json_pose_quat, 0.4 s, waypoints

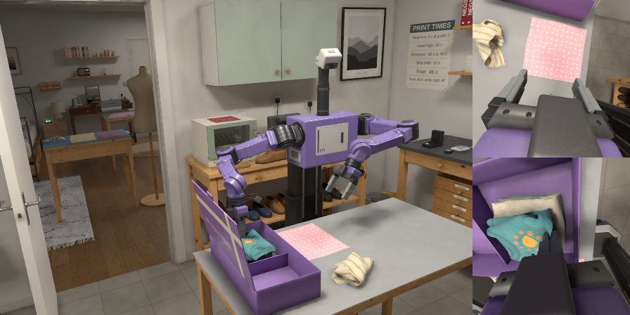R 348 -618 82, 17 0 -99, -99 0 -17, 5. L 415 -195 200, 1 -58 -82, -100 -2 0, 93. Base. Camera 1583 -1155 786, -88 38 -27, 41 91 -5
{"right": {"position": [0.348, -0.618, 0.082], "rotation": [0.060, -0.706, 0.703, -0.060], "gripper": 0.005}, "left": {"position": [0.415, -0.195, 0.200], "rotation": [0.211, 0.681, -0.668, 0.215], "gripper": 0.093}, "base": [0.000, 0.000, 0.000]}

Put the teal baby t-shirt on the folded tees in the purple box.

{"right": {"position": [0.347, -0.616, 0.088], "rotation": [0.043, -0.633, 0.772, -0.036]}, "left": {"position": [0.416, -0.195, 0.200]}}
